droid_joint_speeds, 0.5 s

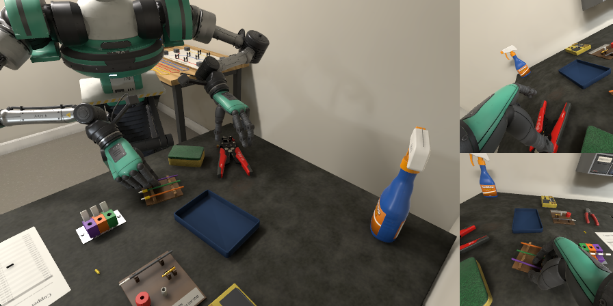R joints 55 44 -72 117 26 -55 90, 482 -3 18, 2 50 -86, 100 -3 0, 6, tips 15 32 124, 16 61 125, 6 43 74, -10 40 66, -21 39 60. L joints 29 70 -42 138 12 -73 89, 467 223 75, 31 -10 -95, -90 -34 -26, 96, tips 15 12 123, 24 -106 124, 7 -106 125, -10 -40 66, -21 -39 59. Torso joints 224. Base. Camera 1059 -67 457, -76 36 -54, 43 90 0

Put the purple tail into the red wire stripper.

[0.00, 0.00, 0.00, 0.00, 0.00, 0.00, 0.00, 0.94, 0.000, 0.000, 0.000, -0.002, 0.001, 0.001, 0.000, 0.000, 0.000, 0.000, 0.000, 0.000, 0.000, 0.000, 0.000, 0.10, 0.35, -0.01, -0.18, 0.55, 1.03, -0.98, 0.00, 0.000, 0.000, 0.000, 0.000, 0.000, 0.000, 0.000, 0.000, 0.000, 0.000, 0.000, 0.000, 0.000, 0.000, 0.000, 0.000, 0.000, 0.000, 0.000]
